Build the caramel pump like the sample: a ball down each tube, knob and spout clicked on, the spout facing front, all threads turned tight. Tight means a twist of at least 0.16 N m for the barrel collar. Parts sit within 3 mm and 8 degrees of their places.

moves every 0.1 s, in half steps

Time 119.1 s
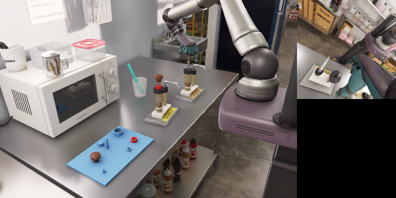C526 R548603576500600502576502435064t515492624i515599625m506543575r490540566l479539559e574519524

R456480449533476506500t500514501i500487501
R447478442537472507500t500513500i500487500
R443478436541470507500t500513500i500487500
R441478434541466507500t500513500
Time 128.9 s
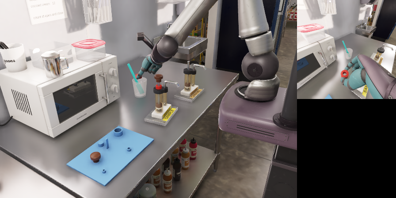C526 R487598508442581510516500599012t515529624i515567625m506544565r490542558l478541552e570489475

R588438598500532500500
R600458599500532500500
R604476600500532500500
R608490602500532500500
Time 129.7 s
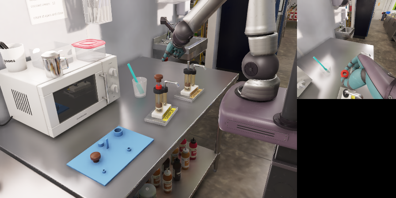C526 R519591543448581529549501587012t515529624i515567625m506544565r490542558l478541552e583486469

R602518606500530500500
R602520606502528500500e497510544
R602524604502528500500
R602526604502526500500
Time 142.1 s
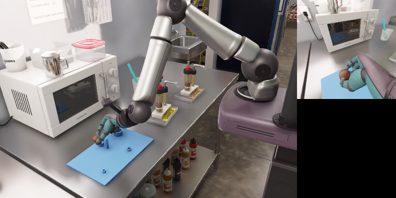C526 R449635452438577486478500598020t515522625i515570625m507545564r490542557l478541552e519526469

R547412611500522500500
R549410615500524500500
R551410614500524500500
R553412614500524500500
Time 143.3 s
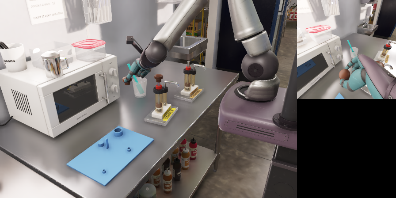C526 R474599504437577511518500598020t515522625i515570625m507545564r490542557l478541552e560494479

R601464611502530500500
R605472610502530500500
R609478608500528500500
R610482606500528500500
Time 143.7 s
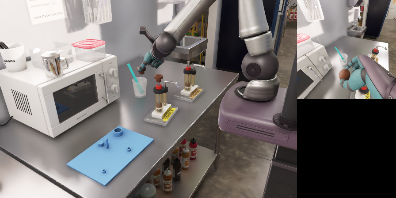C526 R492594524440577522535500594020t515522625i515570625m507545564r490542557l478541552e570490477

R614486604500528500500
R614490602500528500500
R616492601500528500500
R616496601500528500500
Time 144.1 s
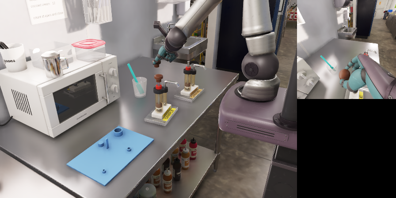C526 R509593541444577531548500588020t515522625i515570625m507545564r490542557l478541552e577488475

R618498599500528500500
R618500599500528500500
R618500599500526500500
R618502599502524500500
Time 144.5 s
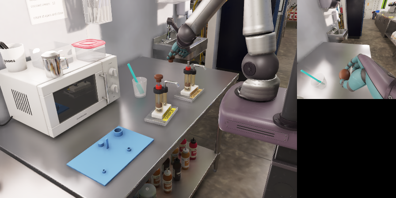C526 R525593555448577537559501581020t515522625i515570625m507545564r490542557l478541552e580488475

R616506597502524500500
R612512594500522498500
R603516586500520500500e507512544
R583520568500514500500
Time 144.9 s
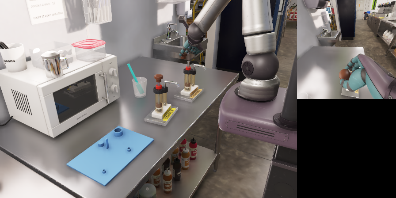C526 R542594570453577543568500573020t515522625i515570625m507545564r490542557l478541552e581489480

R562524549500510500500
R536520527
R519512513
hold
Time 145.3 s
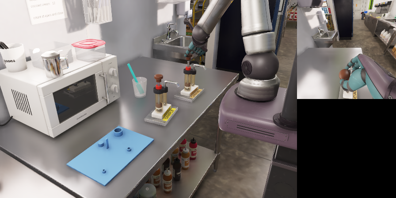C526 R550598577455577545571500570020t515522625i515570625m507545564r490542557l478541552e582490485

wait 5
R500500498
hold
hold
R502506496
R502514496
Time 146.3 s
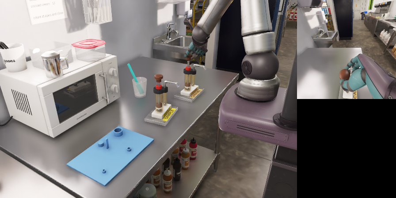C526 R550598576455577545571500570020t515522625i515570625m507545564r490542557l478541552e582490486

R502520496
R502522498
R502522498
R502520498
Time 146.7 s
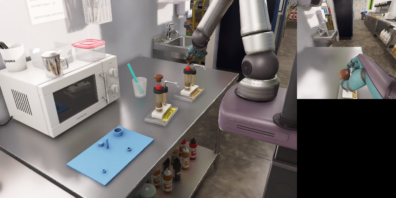C526 R550602576455577545571500570020t515522625i515570625m507545564r490542557l478541552e581492489

R502514500
R502508500
hold
hold
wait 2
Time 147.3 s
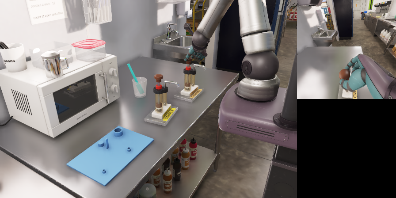C526 R550603576455577545571500570020t516522625i515570625m507545564r490542557l478541552e580492490

hold
Rt500518495i502483496m500499502r500501501l501500501
Rt502533489i505469489
R500506498t504544480i507459480m500500501r500501500
R500512498t504543481m500501498r499501499l500500499
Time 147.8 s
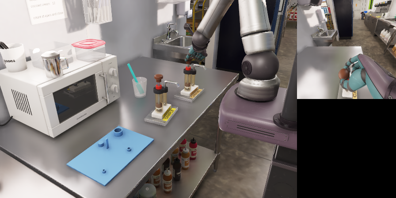C526 R550603576455577545571500570017t514524624i520569626m507544565r490542558l479541553e580492490

R500518502t506543480r499501498
R502526500t506541481i504459479
R502530500i506458479m500500499
R502534500
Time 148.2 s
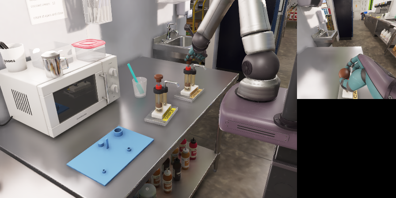C526 R550604576455576546571499570017t519525624i516570625m507545563r490543557l478541552e580493492

R500534500
hold
hold
hold
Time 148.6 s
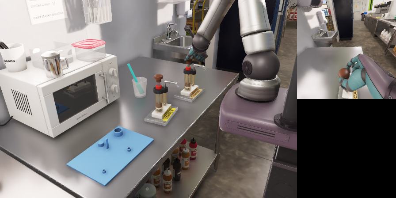C526 R550605576455576547571499570017t521525624i516570624m507545563r490543557l478541552e580493493

R498518500t499538484i506461483r500500499l500501499
R498510500t497531489i504468489m500500499
R498500500t497525492i503474492
R498492500t496521494i502478494
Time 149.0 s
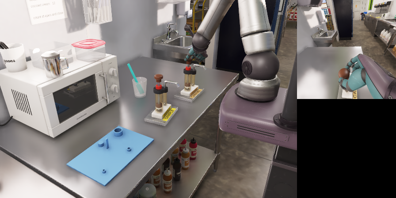C526 R551604576455576546571499570018t521524624i516570625m507545562r490543556l478542551e580493492

R498486500t496518495i501481495
R498484500t497516496i502483496
R500486498t499515497i502485497
Rt502514497i502486497
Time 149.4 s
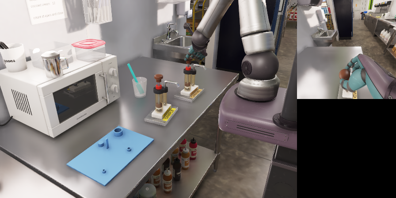C526 R550603576455577545571500570019t516523624i515570625m507545562r490543556l478542551e580492490

Rt503514497i502487497
hold
Rt504513497i502488497
hold
Rt503516496i501486497m500500501
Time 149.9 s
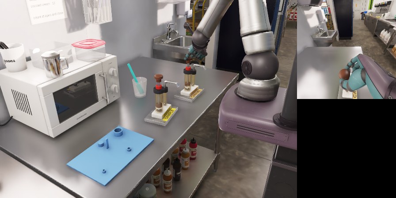C526 R550602576455577545571500570019t517523624i515570625m507545562r490543556l478542551e580492489

R502504498t503523494i502479495
R502512498t504524493i503478494
R502516496
R500516496
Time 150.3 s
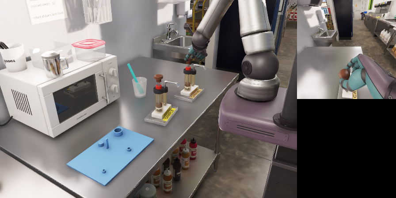C526 R550604576455577546571500570019t518524624i515570625m507545563r490543556l478542551e580492491

R500504498
R500498498
R500496498
hold
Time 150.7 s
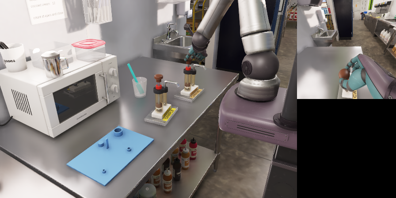C526 R550604576455577546571500570019t518524624i516570625m507545563r490543556l478542551e580493491

hold
hold
Rt503518495i501483495
R502496498t501506499i500494499
Rt500499500i500501500
